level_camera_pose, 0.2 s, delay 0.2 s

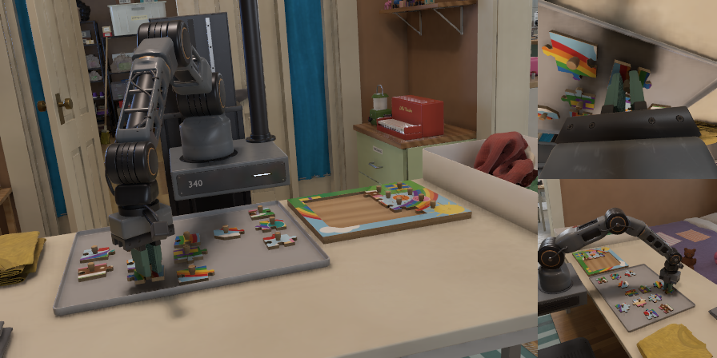R -248 384 902, 0 100 0, -76 0 -65, 11. Base. Camera 424, -2 26 96, 100 9 0
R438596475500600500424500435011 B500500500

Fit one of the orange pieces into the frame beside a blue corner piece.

R456589484500600500414500449000
